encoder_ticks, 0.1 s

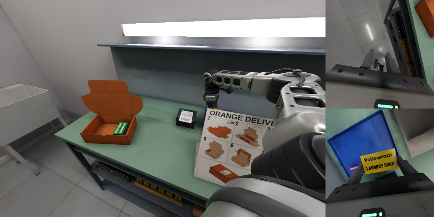R joints 104 79 -115 71 -93 96 -29, 344 -596 1001, -29 -11 -95, -36 93 0, 90. L joints 135 69 -119 135 -87 81 -117, 366 249 1126, 34 0 -94, 0 -100 0, 34. Torso joints 482. Base. Head -37 34. Camera 111 -53 1373, 66 -49 -56, -60 -80 0
3232,2945,741,2861,992,3141,1715,90,3589,2835,699,3582,1060,2967,717,34,482,0,0,2048,1632,2438

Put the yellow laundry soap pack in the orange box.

3232,2944,742,2861,992,3143,1716,87,3588,2835,699,3581,1060,2966,716,34,482,0,0,2051,1632,2438
